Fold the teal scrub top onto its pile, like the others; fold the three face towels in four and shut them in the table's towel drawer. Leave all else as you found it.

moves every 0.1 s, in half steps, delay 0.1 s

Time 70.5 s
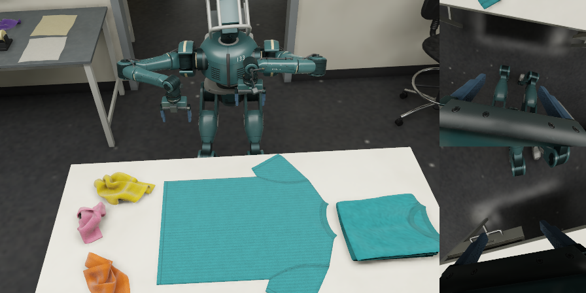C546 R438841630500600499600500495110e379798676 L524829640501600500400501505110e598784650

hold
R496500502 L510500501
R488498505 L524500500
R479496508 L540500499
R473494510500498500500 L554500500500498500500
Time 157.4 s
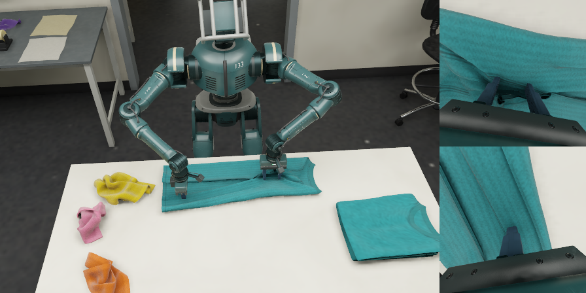C546 R447868537500600500502500400000e396792588 L544868561499600500400499498054e602780594

R460500499 L500500524
R460500499 L500500524
R460500497 L502500524
R460500497 L502500524
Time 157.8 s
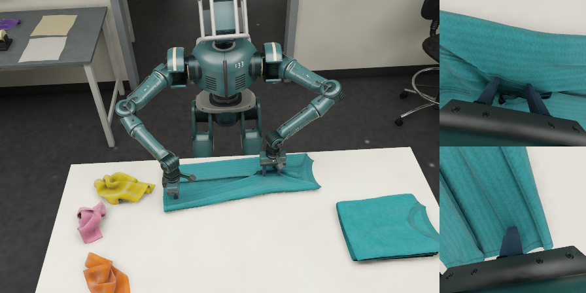C546 R439868536501600500502500400000e391792591 L544868566500600500400500498054e604780596

R462500499 L500500524
R460500499 L500500524e508494507
R460500499 L500500524e504494504
R460500497 L500500524e508496507
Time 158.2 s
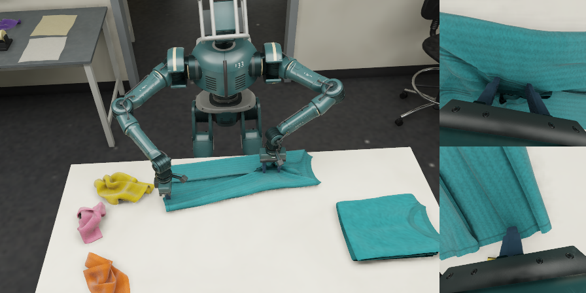C546 R431868536500600500502500400000e387791594 L545868571499600500400499498054e606779598

R462500497 L500500524e508496507
R464500499 L502500522e508496507
R472496498 L501496518e508496507
R478488496 L501492514e506500506
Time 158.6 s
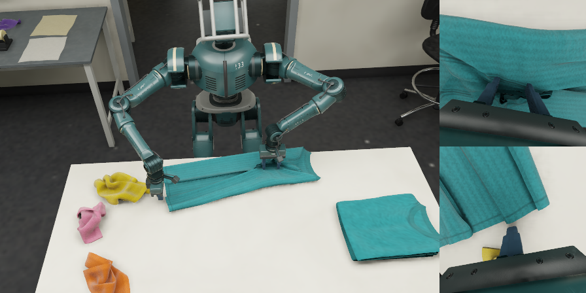C546 R423868536501600500502500400000e384791597 L545868576499600500400499498054e607778599

R486480495 L501484508e506494506
R494476494 L500478506
R499476492 L500478504
R498480494 L500482502
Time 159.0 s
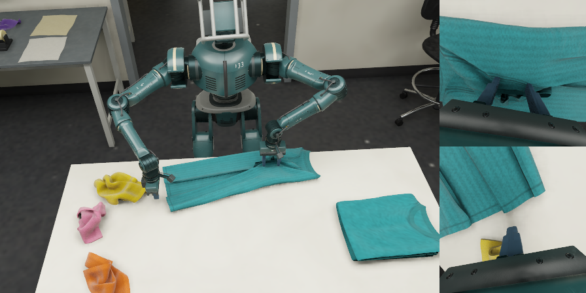C546 R419864535500600500502500400000e383789598 L545865578499600500400499498054e609777600

R498482494 L500482502
R498484496 L500484502
R498484496 L500486502
R498488496 L500490502
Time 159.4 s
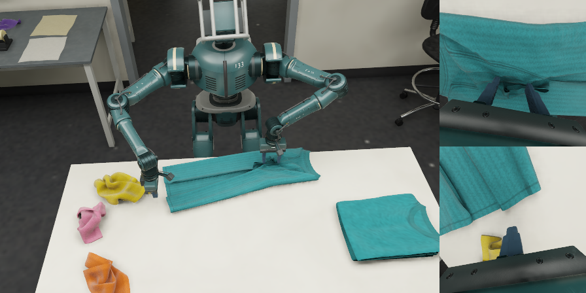C546 R419860533500600500502500400000e383788598 L545861578499600500400499498054e609776602

R498494498 L500494500
hold
hold
R500500500
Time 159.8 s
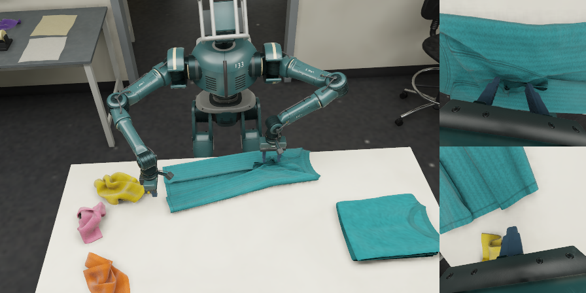C546 R419858533500600500502500400000e383788598 L545860579499600501400500498054e610775602

hold
L501502490
L502504478
L501506466
L501508460
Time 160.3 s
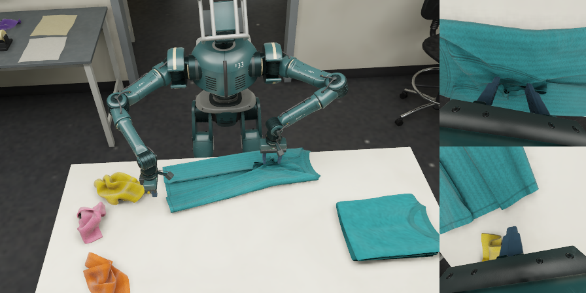C546 R419858533500600500502500400000e383788598 L545860576500600501400500498054e609775601

L501510454498500498500
L503510456
L503520466
L502530476e487510487
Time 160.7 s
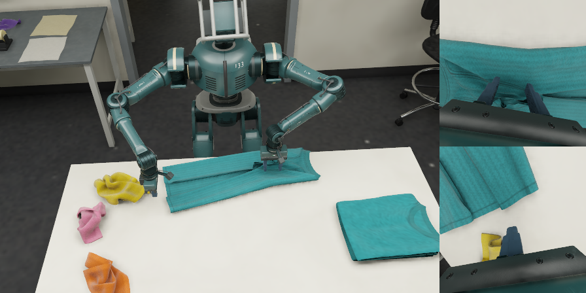C546 R419858533500600500502500400000e383788598 L545862566500600500400500498054e606776598

L501532486e489510489
L501526492e491510491
L500516498
hold
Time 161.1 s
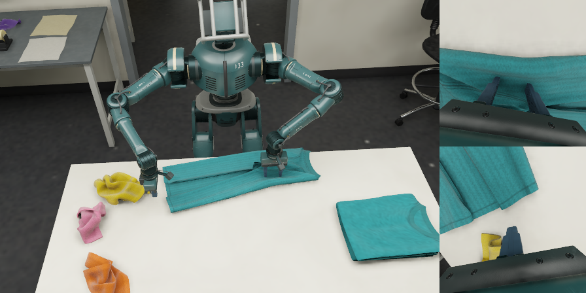C546 R419858533500600500502500400000e383788598 L546868564501600500400501498054e604779596

hold
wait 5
L500502500
L500504500
hold
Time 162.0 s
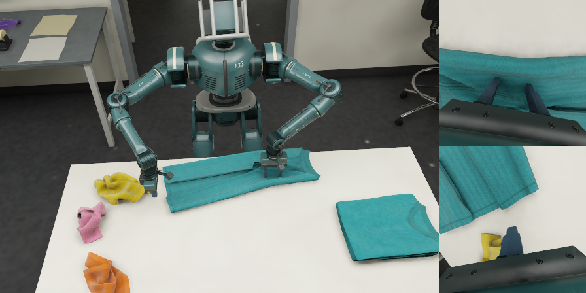C546 R419858533500600500502500400000e383787598 L546869564500600500400500498054e604779596

L500504500
L500504500
L500504500
L500504500
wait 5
L500504496
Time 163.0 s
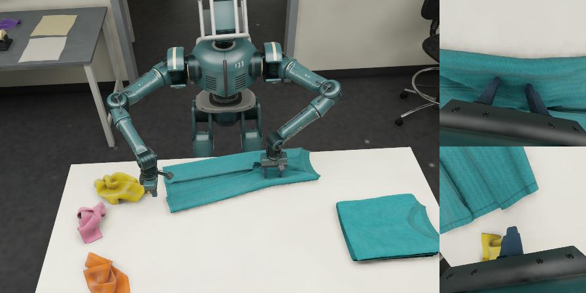C546 R419858533500600500502500400000e383787598 L546869564500600500400500498054e603779596

L499504492
L497502486500502500500
L497504482500504500500
L496504478500506500500
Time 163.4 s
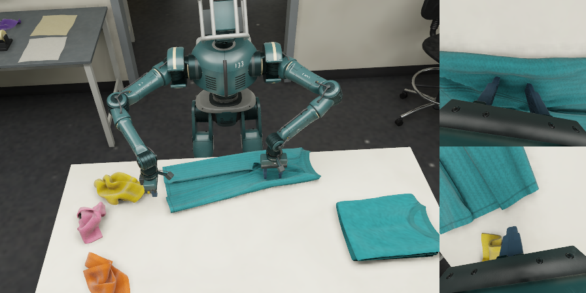C546 R419858533500600500502500400000e383787598 L545869562501600500400501499054e603780595

L494504473500506500500
L494504471500506502500
L496502470500506502500
L496502472500506500500
